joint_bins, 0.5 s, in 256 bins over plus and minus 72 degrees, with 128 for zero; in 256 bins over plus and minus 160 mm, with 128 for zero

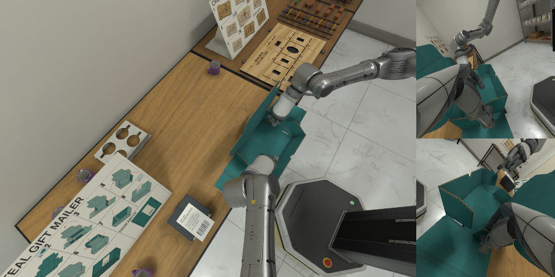R joints 32 41 -48 109 65 -61 -36, 561 -115 764, 15 -1 -99, 3 100 -1, 0, tips 18 41 122, 20 55 123, 7 50 66, -12 47 60. L joints 60 65 -80 117 119 -35 -50, 478 140 837, -16 -22 -96, -2 98 -22, 29, tips 15 -19 122, 16 -82 123, 7 -47 80, -11 -43 71. Torso joints 719. Base. Camera 528 393 1548, 27 -31 -91, -81 -58 -4

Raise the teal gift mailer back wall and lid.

128 128 128 128 128 128 128 0 128 128 128 128 128 128 128 128 128 128 128 128 119 123 130 119 129 126 117 73 128 128 128 128 128 128 128 128 128 128 128 128 128 128 128 128
